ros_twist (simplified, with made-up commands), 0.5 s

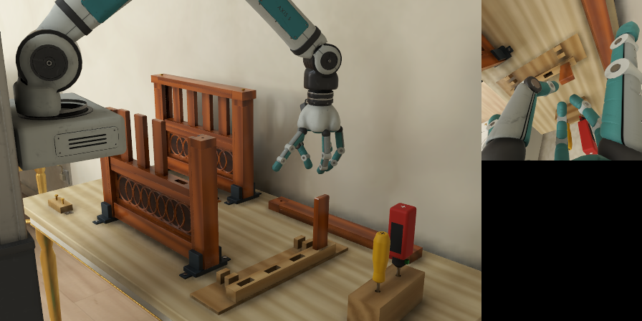R 614 -164 248, -1 1 -100, 28 -96 -1, 28, tips 0 -22 147, 109 -35 133, 13 18 146, -13 18 146, -112 -37 129. Base. Camera -218 -1112 650, 52 80 -30, 84 -55 -1

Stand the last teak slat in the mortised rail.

twist: {linear: {x: 0.019, y: -0.019, z: -0.102}, angular: {x: 0.00, y: 0.00, z: -0.23}}
gripper: {position: 0.028}
thumb: {thumb_x: 0.000, thumb_y: 0.000, thumb_z: 0.000}
index: {index_x: -0.003, index_y: 0.000, index_z: 0.004}
middle: {middle_x: 0.000, middle_y: 0.000, middle_z: 0.000}
ring: {ring_x: 0.000, ring_y: 0.000, ring_z: 0.000}
little: {little_x: 0.000, little_y: 0.000, little_z: 0.000}
cmd_vel: {linear: {x: 0.000, y: 0.000}, angular: {z: 0.000}}
